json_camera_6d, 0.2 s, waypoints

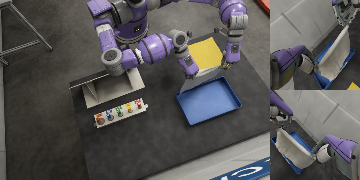R 274 -80 881, 11 39 91, 58 72 -38, 0, tips 18 45 122, 24 58 126, 6 51 123, -10 43 56. L 475 -135 923, 9 39 91, -3 -92 40, 0, tips 16 -43 122, 24 -58 125, 6 -56 125, -10 -43 56. Base. Camera 1092, -10 -38 -92
{"right": {"position": [0.274, -0.080, 0.881], "rotation": [0.805, -0.575, 0.148, 0.583, 0.719, -0.379], "gripper": 0.000, "thumb": [0.018, 0.045, 0.122], "index": [0.024, 0.058, 0.126], "middle": [0.006, 0.051, 0.123], "ring": [-0.010, 0.043, 0.056]}, "left": {"position": [0.475, -0.135, 0.923], "rotation": [-0.995, 0.062, 0.074, -0.027, -0.917, 0.399], "gripper": 0.000, "thumb": [0.016, -0.043, 0.122], "index": [0.024, -0.058, 0.125], "middle": [0.006, -0.056, 0.125], "ring": [-0.010, -0.043, 0.056]}, "base": [0.000, 0.000, 0.000]}

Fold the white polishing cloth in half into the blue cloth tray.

{"right": {"position": [0.273, -0.082, 0.881], "rotation": [0.804, -0.575, 0.148, 0.583, 0.717, -0.381], "gripper": 0.000, "thumb": [0.017, 0.054, 0.119], "index": [0.022, 0.048, 0.122], "middle": [0.006, 0.048, 0.121], "ring": [-0.010, 0.043, 0.056]}, "left": {"position": [0.473, -0.137, 0.923], "rotation": [-0.995, 0.062, 0.076, -0.027, -0.916, 0.401], "gripper": 0.000, "thumb": [0.016, -0.052, 0.119], "index": [0.023, -0.051, 0.123], "middle": [0.006, -0.051, 0.122], "ring": [-0.010, -0.043, 0.056]}, "base": [0.037, 0.011, 0.000]}
